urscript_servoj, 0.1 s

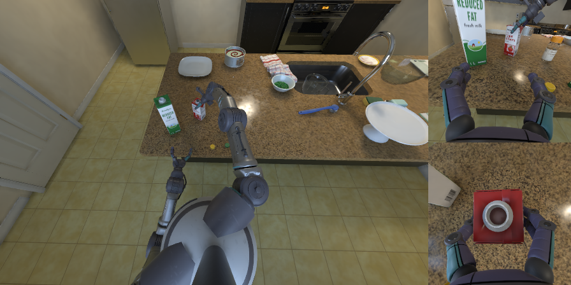R joints 107 35 8 33 14 -49 30, 508 -388 1016, 56 18 -81, 30 -95 0, 48, tips 0 -31 96, 8 29 97, -8 29 97. L joints 20 -4 128 100 -8 34 -69, 356 -148 998, 70 -70 -11, -71 -71 0, 76, tips 0 44 96, 8 -43 97, -8 -43 97. Torso joints 382. Camera 29 -46 1604, 36 -34 -87, -69 -72 0
servoj([1.8713, 0.6028, 0.1389, 0.5790, 0.2460, -0.8600, 0.5301]) # right
rq_move(107) # right
set_thumb([0.000, -0.031, 0.096]) # right
set_index([0.008, 0.029, 0.097]) # right
set_middle([-0.008, 0.029, 0.097]) # right
servoj([0.3566, -0.0635, 2.2255, 1.7499, -0.1392, 0.5850, -1.2054]) # left
rq_move(22) # left
set_thumb([0.000, 0.044, 0.096]) # left
set_index([0.008, -0.043, 0.097]) # left
set_middle([-0.008, -0.043, 0.097]) # left
set_torso([0.382])

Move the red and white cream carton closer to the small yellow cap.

servoj([1.8860, 0.6022, 0.1329, 0.5879, 0.2421, -0.8624, 0.5350]) # right
rq_move(152) # right
set_thumb([0.000, -0.009, 0.092]) # right
set_index([0.008, 0.011, 0.093]) # right
set_middle([-0.008, 0.010, 0.093]) # right
servoj([0.3559, -0.0629, 2.2254, 1.7516, -0.1395, 0.5854, -1.2054]) # left
set_thumb([0.000, 0.043, 0.096]) # left
set_middle([-0.008, -0.044, 0.097]) # left
